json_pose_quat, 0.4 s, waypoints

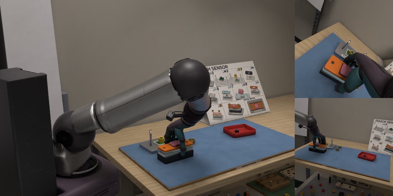R 498 -19 50, 0 0 -100, 30 96 0, 75, tips 15 2 125, 21 92 125, 4 92 125, -12 93 121, -28 94 107. Base. Camera -451 -729 571, 72 64 -26, 66 -75 -1
{"arm": {"position": [0.498, -0.019, 0.050], "rotation": [0.002, -0.149, -0.989, -0.002], "gripper": 0.075, "thumb": [0.015, 0.002, 0.125], "index": [0.021, 0.092, 0.125], "middle": [0.004, 0.092, 0.125], "ring": [-0.012, 0.093, 0.121], "little": [-0.028, 0.094, 0.107]}, "base": [0.000, 0.000, 0.000]}

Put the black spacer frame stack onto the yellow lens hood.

{"arm": {"position": [0.498, -0.019, 0.039], "rotation": [0.001, -0.149, -0.989, -0.002], "gripper": 0.076, "thumb": [0.015, 0.001, 0.124], "middle": [0.004, 0.093, 0.125], "little": [-0.028, 0.094, 0.108]}}
